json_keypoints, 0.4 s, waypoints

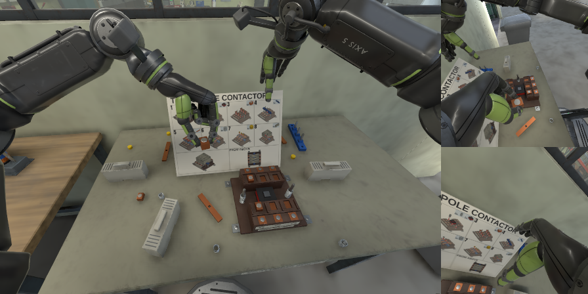R 580 -81 325, 0 0 -100, 100 0 0, 96, tips 15 -12 123, 21 106 124, 4 106 125, -13 107 122, -28 104 102. L 363 68 305, -39 -18 -90, -42 91 1, 5, tips 15 -32 124, 15 -60 126, 7 -45 63, -10 -43 56, -22 -42 51. Base. Camera 105 8 535, 71 7 -70, 9 -100 0
{"right": {"points": [580.7, -80.7, 445.3, 522.4, -80.9, 325.5, 638.4, -80.9, 325.2], "thumb": [14.9, -12.0, 123.1], "index": [21.1, 105.6, 124.2], "middle": [3.9, 106.3, 125.3], "ring": [-12.6, 106.7, 121.6], "little": [-28.2, 104.4, 102.2]}, "left": {"points": [409.9, 88.9, 413.4, 357.2, 79.1, 305.3, 367.8, 56.3, 305.1], "thumb": [15.0, -32.4, 124.2], "index": [15.5, -60.2, 125.6], "middle": [6.7, -44.8, 62.6], "ring": [-10.4, -42.6, 55.5], "little": [-22.1, -42.1, 51.0]}, "base": [0.0, 0.0, 0.000]}

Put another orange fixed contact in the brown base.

{"right": {"points": [580.7, -81.2, 445.3, 522.4, -81.4, 325.4, 638.4, -81.4, 325.1]}, "left": {"points": [467.1, -21.4, 298.2, 415.2, -27.2, 189.7, 421.1, -46.3, 189.8], "thumb": [16.1, -45.3, 120.2], "index": [17.5, -47.6, 120.6], "middle": [6.7, -44.9, 63.2], "ring": [-10.2, -42.4, 55.5], "little": [-21.5, -41.7, 51.0]}}
